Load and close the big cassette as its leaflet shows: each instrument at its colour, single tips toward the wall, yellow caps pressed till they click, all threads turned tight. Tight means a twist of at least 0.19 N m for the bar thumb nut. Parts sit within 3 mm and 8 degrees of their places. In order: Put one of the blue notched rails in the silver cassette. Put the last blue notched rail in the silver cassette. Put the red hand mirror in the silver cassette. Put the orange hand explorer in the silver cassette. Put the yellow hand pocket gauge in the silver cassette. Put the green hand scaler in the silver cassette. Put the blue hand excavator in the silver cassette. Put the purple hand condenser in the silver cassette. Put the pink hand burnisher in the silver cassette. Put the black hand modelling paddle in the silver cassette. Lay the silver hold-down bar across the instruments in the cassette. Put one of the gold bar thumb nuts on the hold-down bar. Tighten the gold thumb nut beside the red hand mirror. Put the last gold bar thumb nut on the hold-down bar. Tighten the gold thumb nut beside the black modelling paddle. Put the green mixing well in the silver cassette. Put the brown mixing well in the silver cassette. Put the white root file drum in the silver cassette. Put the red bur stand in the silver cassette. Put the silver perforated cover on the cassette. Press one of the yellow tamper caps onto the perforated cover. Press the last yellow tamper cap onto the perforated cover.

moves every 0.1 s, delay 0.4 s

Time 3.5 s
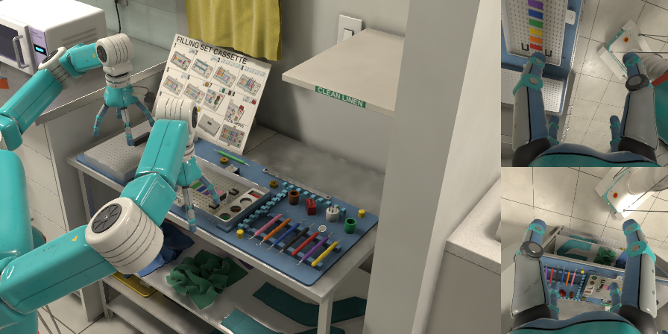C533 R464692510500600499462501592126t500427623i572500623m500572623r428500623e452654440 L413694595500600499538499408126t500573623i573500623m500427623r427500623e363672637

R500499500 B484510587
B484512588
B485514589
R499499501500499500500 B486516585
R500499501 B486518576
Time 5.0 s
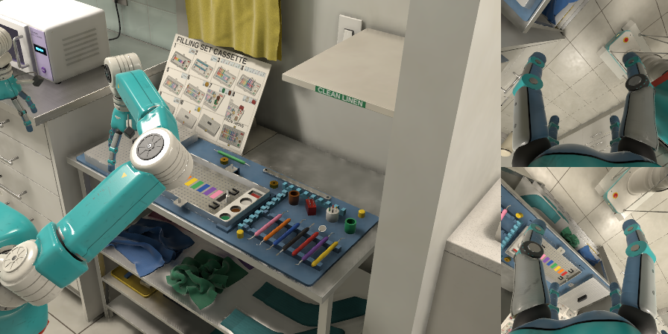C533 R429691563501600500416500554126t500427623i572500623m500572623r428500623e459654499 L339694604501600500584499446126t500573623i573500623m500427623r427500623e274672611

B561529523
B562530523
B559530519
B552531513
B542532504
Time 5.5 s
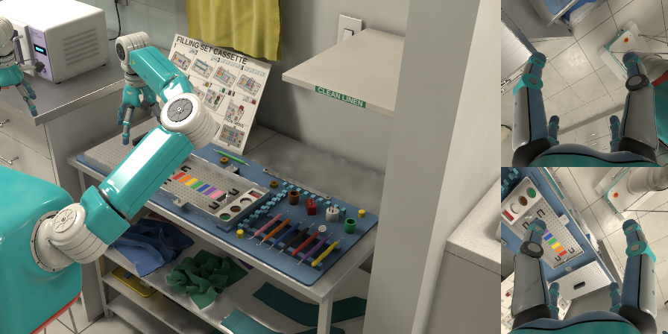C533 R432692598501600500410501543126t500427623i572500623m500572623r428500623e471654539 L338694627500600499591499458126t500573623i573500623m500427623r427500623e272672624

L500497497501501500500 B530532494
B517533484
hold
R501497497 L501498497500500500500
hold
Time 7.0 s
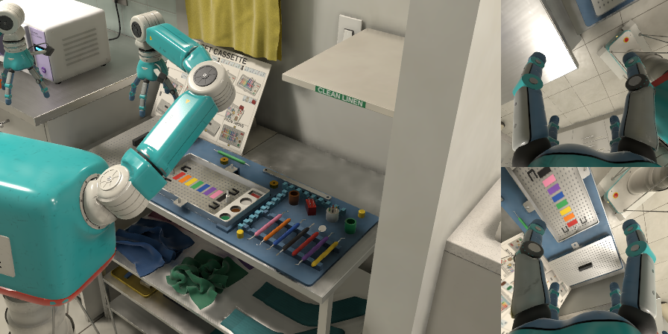C533 R435692627501600500406501535126t500427623i572500623m500572623r428500623e478654570 L338694648501600500593499464126t500573623i573500623m500427623r427500623e273672640

R523513491501498501500t500506499i490500499m500490499r510500499
R523512487502497501500t500505500i489500500m500489500r511500500
R527514486502496501500t500505500i488500500m500488500r512500500
R532519488502495501500t500506500i487500500m500487500r513500500 L499499500
R534520487503494501500t500507500i488500500m500488500r512500500
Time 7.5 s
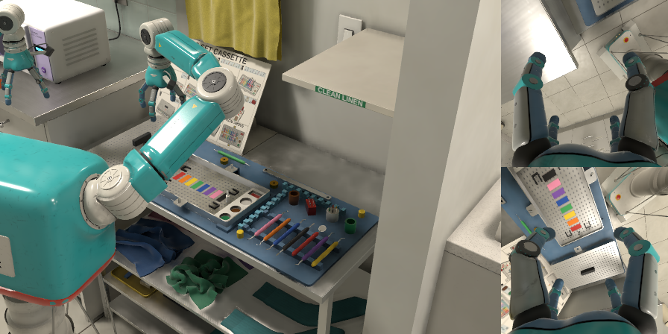C533 R443697623500600502405499532101t500443623i557500623m500557623r443500623e485657564 L338695648500600499593499464126t500573623i573500623m500427623r427500623e273672639

R535519484503493501500t500508500i488500500m500488500r512500500
R535519484503493502500t500509500i488500500m500488500r512500500
R535520485503494502500t500509500i488500500m500488500r512500500
R535520485503494502500t500512500i488500500m500488500r512500500
R535520484503493502500t500512500i489500500m500489500r511500500
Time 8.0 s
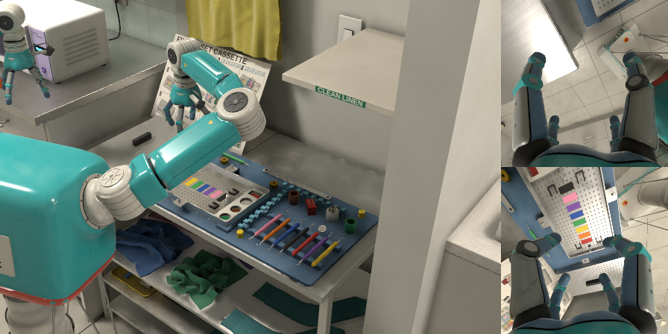C533 R461707616497600506403496522073t500452623i539500623m500539623r461500623e497664550 L338694648501600499593499464126t500573623i573500623m500427623r427500623e273672640

R536520484503493502500t500512500i495500500m500495500r505500500
R536520485503493502500t500512500i495500500m500495500r505500500
R536519485503493502500t500504499i495500498m500495498r505500498
R535519485503493503500t500512495i479500490m500479490r521500490
R535520485503494503500t500504500i499500500m500499500r501500500
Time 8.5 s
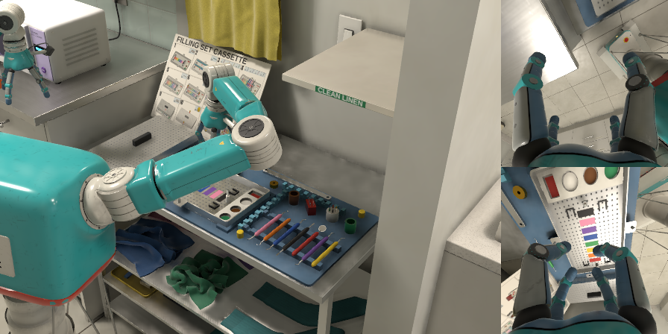C533 R480719608492599511401491509040t500469623i523500623m500523623r477500623e505672532 L338694648501600499593499464126t500573623i573500623m500427623r427500623e273672640

R535520485502494502500t500511496i487500494m500487494r513500494
R534520485502495501500t500497502i509500504m500509504r491500504
R532519486502495501500t500497502
R528518488502496501500t500496503
R522517491501497501500i505500502m500505502r495500502
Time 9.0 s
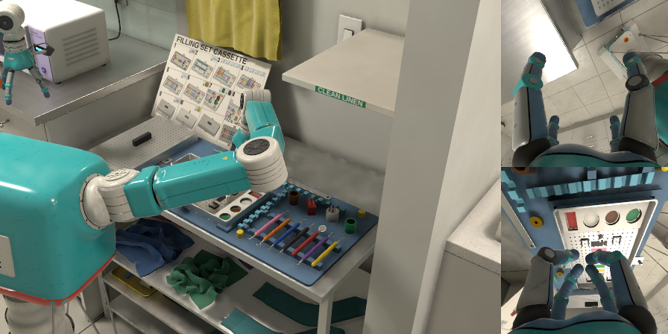C533 R500731600485598514401486496017t500482621i512500620m500512620r488500620e506676520 L338694648501600500593499464126t500573623i573500623m500427623r427500623e273672640

R516515493501498501500
R512514495
R506512497500499500500e500500502
R501509499
R499504500
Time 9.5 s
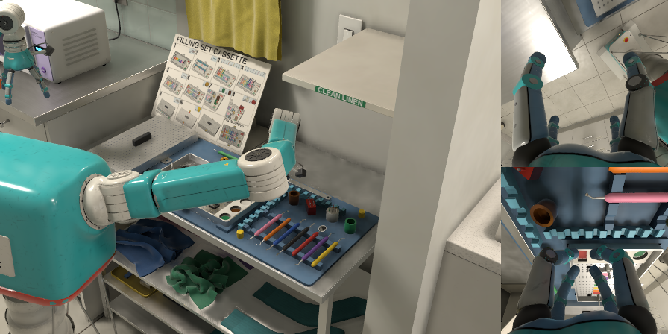C533 R514742594482597515402483489027t500480623i520500623m500520623r480500623e507679516 L338694648501600500593499464126t500573623i573500623m500427623r427500623e273672640

hold
hold
hold
hold
hold
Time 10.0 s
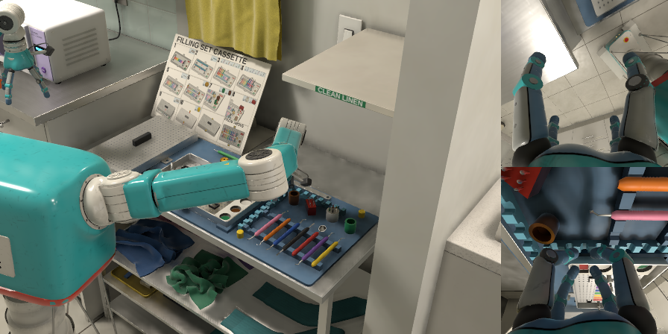C533 R515746594481597515402483488027t500480623i520500623m500520623r480500623e507679517 L338694648501600500593499464126t500573623i573500623m500427623r427500623e273672640

R500498499
R500497499
hold
hold
hold
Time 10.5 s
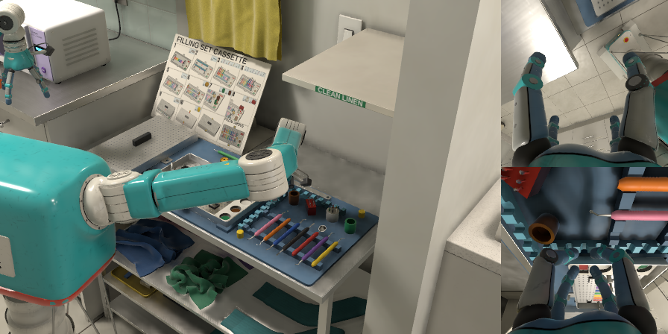C533 R515746594481597515402483488027t500480623i520500623m500520623r480500623e507679517 L338694648501600500593499464126t500573623i573500623m500427623r427500623e273672640

R500505499
R501511499
R501513499
R500512499
R500509499
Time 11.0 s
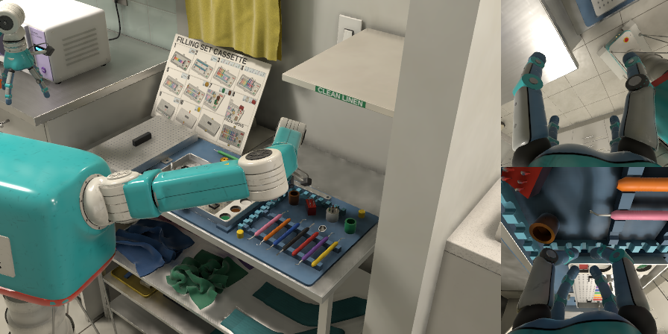C533 R515747594481597515402483488027t500480623i520500623m500520623r480500623e507679517 L338694648501600500593499464126t500573623i573500623m500427623r427500623e273672640

R500505500
R500502499
R499500499
hold
hold
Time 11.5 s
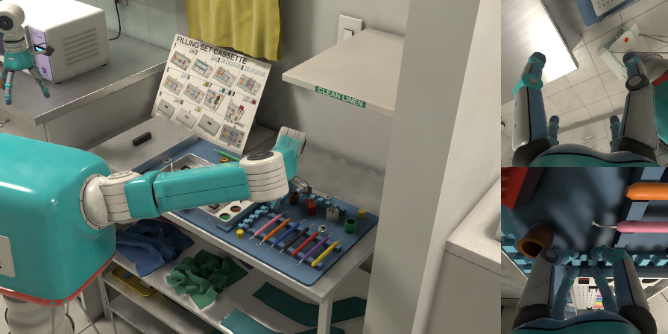C533 R516753594481597515402483488027t500480623i520500623m500520623r480500623e507681518 L338694648501600500593499464126t500573623i573500623m500427623r427500623e273672640

Rt500504500i496500500m500496500r504500500
Rt500505500i495500500m500495500r505500500
Rt500505500i495500500m500495500r505500500
Rt500504498i494500497m500494497r506500497
Rt500512493i482500490m500482490r518500490
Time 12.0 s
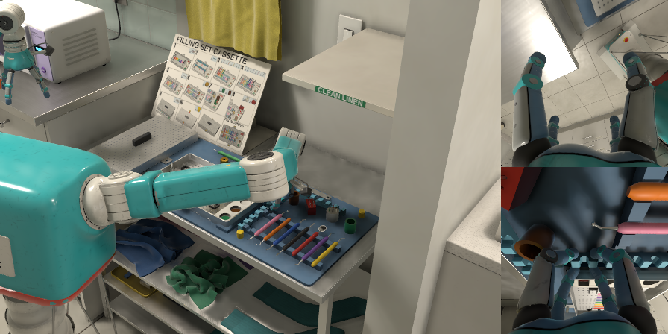C533 R516753594481597515402483488026t500480623i520500623m500520623r480500623e508681518 L338694648501600500593499464126t500573623i573500623m500427623r427500623e273672640

Rt500519488i473500482m500472482r528500482
R500498499t500521487i471500480m500471481r529500481
R500492499t500520488m500473482r527500482
R500484500500499500500i471500480
R497475501500494499500t500519488
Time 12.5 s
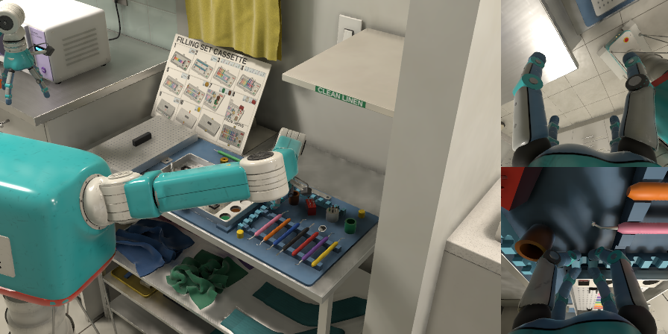C533 R516753594481597515402483488017t500484622i516500622m500515622r485500622e507681518 L338694648501600500593499464126t500573623i573500623m500427623r427500623e273672640

R492469504499488498500
R481468512498480496500
R469471521498473495500
R459481528499468494500
R454491531499464493500e497497539
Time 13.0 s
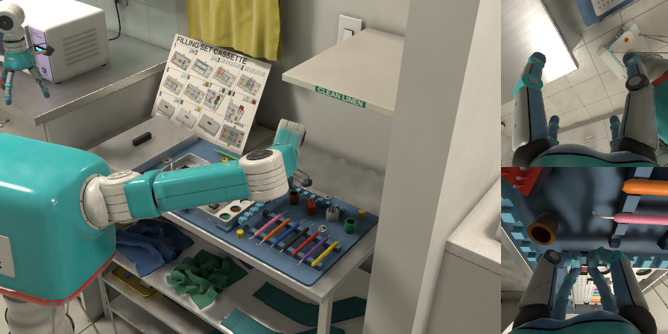C533 R514744594482597513403484479017t500485622i516500622m500515622r485500622e507679518 L338694648501600500593499464126t500573623i573500623m500427623r427500623e273672640

R452497532500461492500
R452498532501461492500
R452499531502461493500
R452499531504462494500
R454501529504467495500
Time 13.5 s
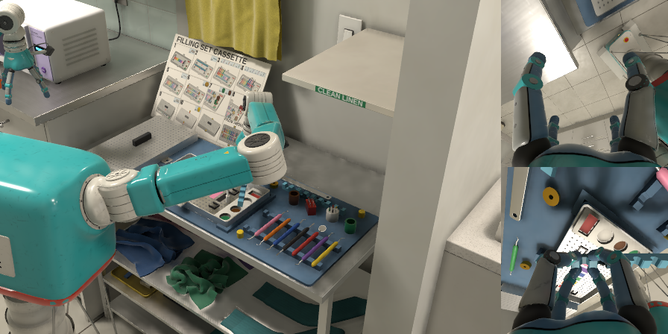C533 R493736610490599501433494426017t500485622i516500622m500515622r485500622e506677536 L338694648501600500593499464126t500573623i573500623m500427623r427500623e273672640

R459505527504472495500
R469512521504478497500
R479517513503484498500e491505518
R489517506502491499500e495504510
R495512502501496500500e499506504
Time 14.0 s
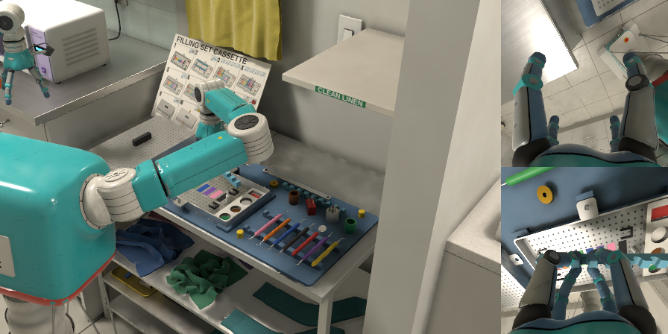C533 R468737626500600503493503400017t500485622i516500622m500515622r485500622e498680559 L338694648500600500593499464126t500573623i573500623m500427623r427500623e273672640

R500506499500499500500
Ri471499479m501474483r526499483
R500499499
hold
hold
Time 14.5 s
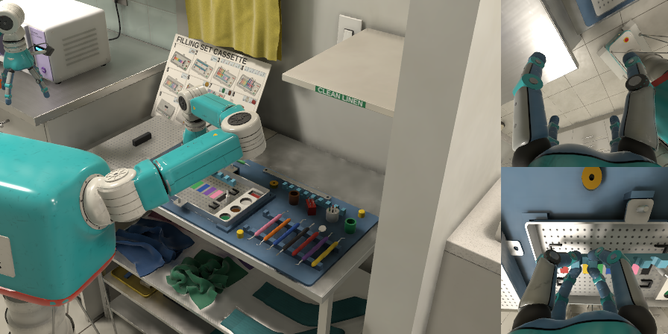C533 R462745630501600506510506401017t500485622i516500622m500515622r485500622e496683564 L338694648500600500593499464126t500573623i573500623m500427623r427500623e273673640

hold
R499500499504500496500i471499479m501474483r526499483
R498502498507500493500i471499479m501474483r526499483
R498503497508500492500i471499479m501474483r526499483
R499503498507500492500i471499479m501474483r526499483
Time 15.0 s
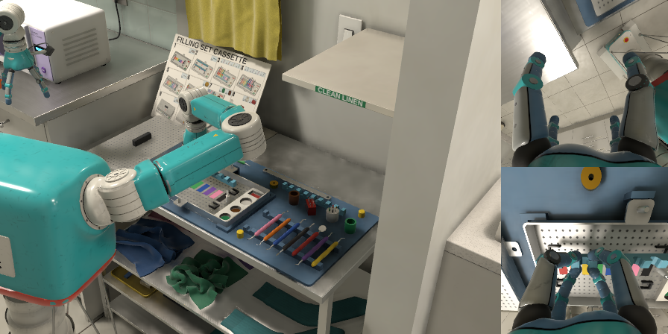C533 R462746630501600506509506401017t500485622i516500622m500515622r485500622e496683564 L338694648501600500593499464126t500573623i573500623m500427623r427500623e273672640

R499501499505500495500i471499479m501474483r526499483
Ri470499479m502474483r526499483
Ri470499478m502474483r526499483
R500499499i470499478m502474483r526499483
Ri470499478m502474483r526499483
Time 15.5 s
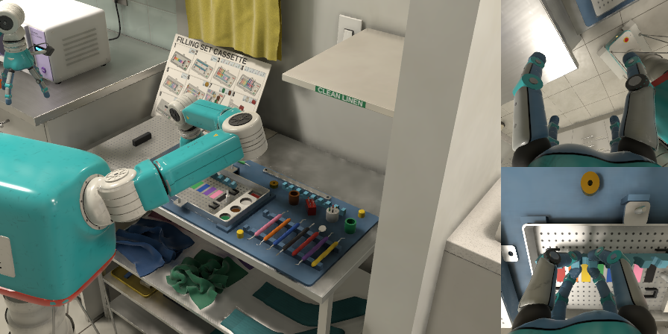C533 R461747630514597518511517402017t500485622i516500622m500515622r485500622e497682563 L338694648501600499593499464126t500573623i573500623m500427623r427500623e273673640

Ri470499478m502474483r526499483
Ri470499478m502474483r526499483
R501499498i470499478m502474483r526499483
Ri470499478m502474483r526499483
Ri470499478m502474483r526499483
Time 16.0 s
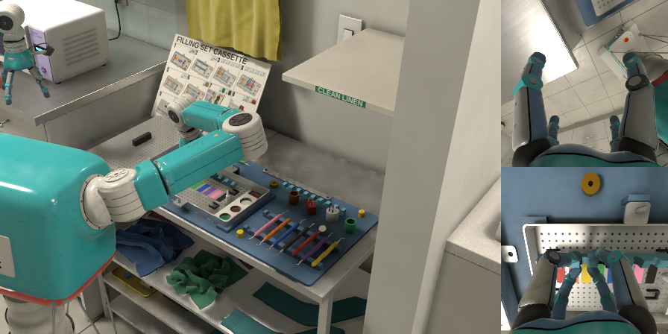C533 R461748630514597519511517402017t500485622i516500622m500515622r485500622e497682563 L338694648501600500593499464126t500573623i573500623m500427623r427500623e273673640

Ri470499478m502474483r526499483
Ri470499478m502474483r526499484
R499500500499500500500i470499478m502474483r526499484
R498503500498500501500i470499478m502474483r526499484
R499505500498500502500i470499478m502474483r526499483
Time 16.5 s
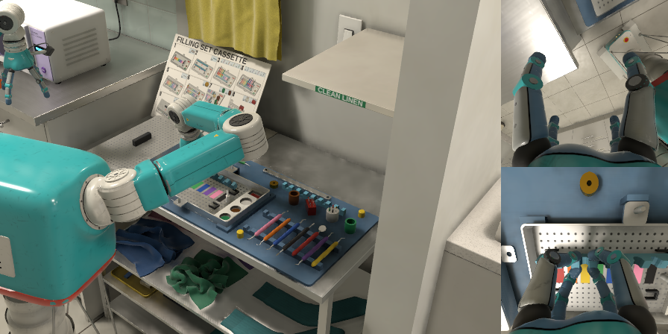C533 R462748630514597519511517402017t500485622i516500622m500515622r485500622e497682562 L338694648501600500593499464126t500573623i573500623m500427623r427500623e273673640

R500504500i470499478m502474483r526499483
R500502499i470499478m502474483r525499484
R502500497i470499478m502474483r525499484
R502500496499500499500i470499478m502474483r525499484
R501501498498500498500i470499478m502474483r525499484
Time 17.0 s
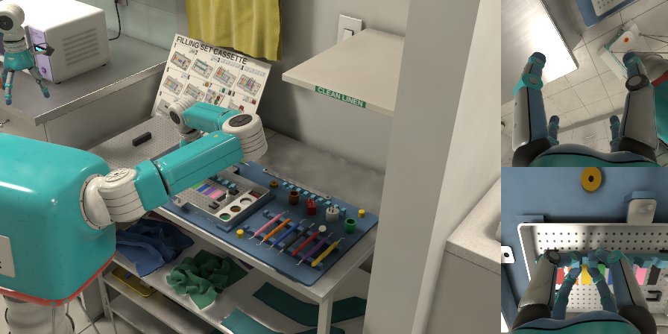C533 R461750630512598516511515402017t500485622i516500622m500515622r485500622e497683563 L338694648501600500593499464126t500573623i573500623m500427623r427500623e273673640

R499501499497500499500i470499478m502474483r525499483
R498499498496500502500i470499478m503474483r525499484
R498499499493500506500i470499478m503474484r525499484
R500500501488500510500i470499477m503474483r525499484
R501501502487499511500t501519488i470499477m503474483r525499484
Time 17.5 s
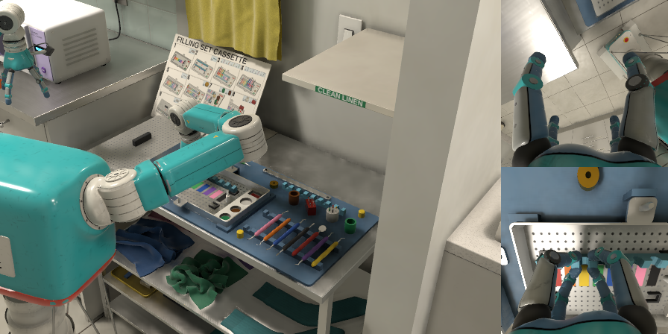C533 R462751629513598514511512401017t500485622i516500622m500515622r485500622e496684564 L338694648501600499593499465126t500573623i573500623m500427623r427500623e273673640

R501501502489500510500t501519488i470499477m503474483r525499484
R500500501493500506500t501519488i470499477m503474483r525499484
R499499501497500503500t501519488i470499478m503474483r525498484
R499499500t501519488i470499477m503474483r525498484
Rt501519488i470499477m503474483r525498484
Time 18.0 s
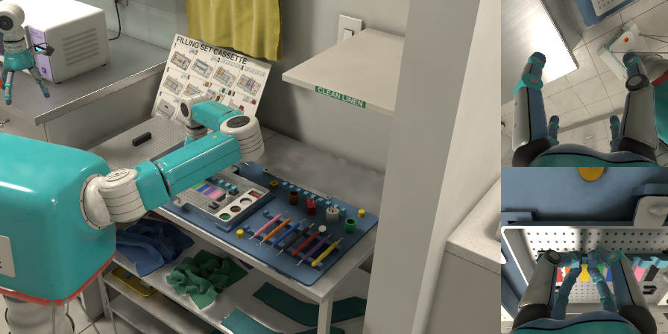C533 R462752630497600494510495401017t500485622i516500622m500515622r485500622e494687568 L338694648501600500593499464126t500573623i573500623m500427623r427500623e273673640

Rt501519488i470499477m503474483r525498484
Rt501519488i470499477m503474483r525498484
Rt501519488i470499477m503474483r525498484
Rt501519488i470499477m503474483r525498484
Rt501519488i470499477m503474483r525498484
Rt501519488i470499477m503474483r525498484
Rt501519488i470499477m503475483r525498484
Rt501519488i470499477m503475483r525498484
Rt501519488i470499477m503475483r525498484
Rt501519488i470499477m503475484r525498485
Rt501519488i470499477m503475484r525498485
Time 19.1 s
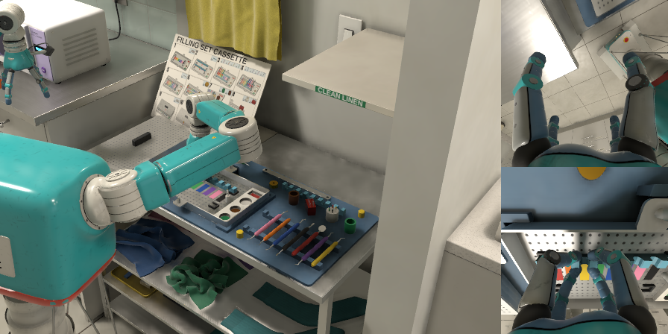C533 R462753630495600492511492401017t500485622i516500622m500515622r485500622e494688569 L338694648501600500593499464126t500573623i573500623m500427623r427500623e273673640

Rt501519488i470499477m503475484r525498485
Rt501519488i469499477m503475484r525498485
Rt501519488i469499477m503475484r525498485
Rt501519488i469499476m503475484r525498484
Rt501519488i469499477m503475484r525498485
Rt501519488i470499477m503475484r525498485
Rt501519488i470499477m503475484r525498485
Rt501519488i469499477m503475484r525498485
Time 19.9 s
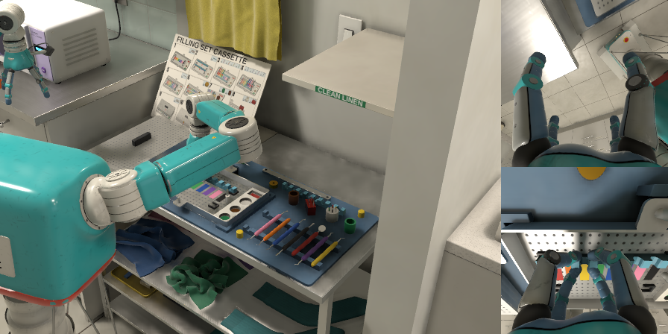C533 R462753630495600492511492401017t500485622i516500622m500515622r485500622e494688569 L338694648501600500593499464126t500573623i573500623m500427623r427500623e273673640

Rt501519488i469499476m503475484r525498484
Rt501516491i474499482m502479488r520499488
Rt500506497i489499494m501491496r508499496
Rt500499500i501500500m500501500r499500500
Rt500498500i502500500m500502500r498500500
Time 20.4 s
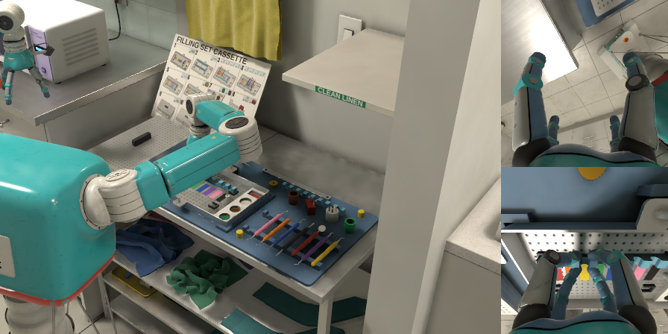C533 R462753630495600492511492401017t500485622i516500622m500515622r485500622e494688569 L338694648501600500593499464126t500573623i573500623m500427623r427500623e273672640

Rt500497500i503500500m500502500r498500500
Rt500497500i504500500m500503500r497500500
Rt500494500i506500500m500506500r494500500
Rt500494500m500507500r493500500
Rt500496500m500505500r495500500
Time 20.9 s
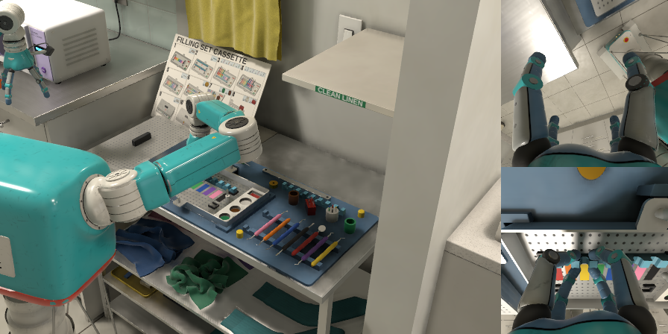C533 R462753630495600492510492401022t500482623i518500623m500518622r482500622e494688569 L338694648501600500593499464126t500573623i573500623m500427623r427500623e273672640

Rm500502501r498500501
hold
hold
hold
hold
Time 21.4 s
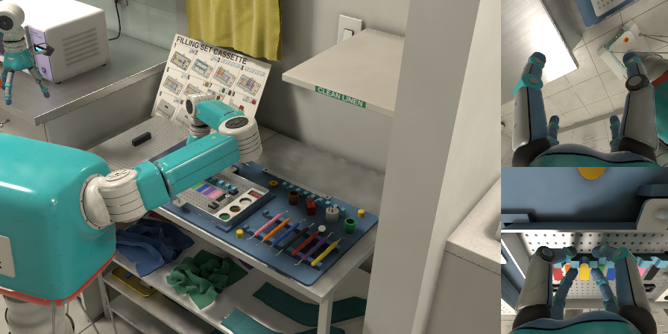C533 R462753630495600492511492401036t500475623i524500623m500524622r476500622e494688569 L338694648501600500593499464126t500573623i573500623m500427623r427500623e273672640

R500498499t500500501
R500492499
R501485499
R508479496500500499500
R519477491
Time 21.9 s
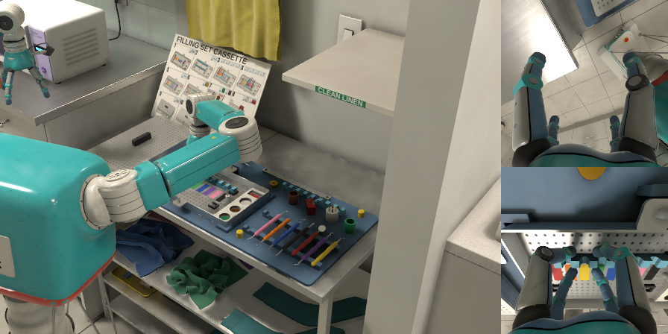C533 R462753630495600492511492401036t500475623i524500623m500524623r476500623e494688569 L338694648501600500593499464126t500573623i573500623m500427623r427500623e273672640

R533482486501500500500
R545489482502499499500
R552495479e515493468
R555497478501500499500e513494468
R556498478502500499500
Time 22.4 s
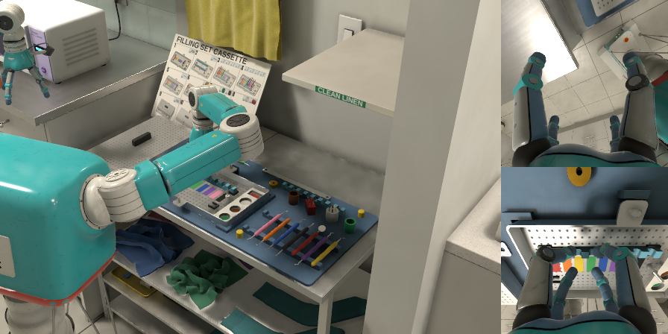C533 R468744628496600492510492401036t500475624i524500623m500524623r476500623e497683562 L338694648501600499593499464126t500573623i573500623m500427623r427500623e273672640

R556500477502500499500
R556498478502500498500
R555498478502500498500
R555498478502500499500
R555499478502500499500
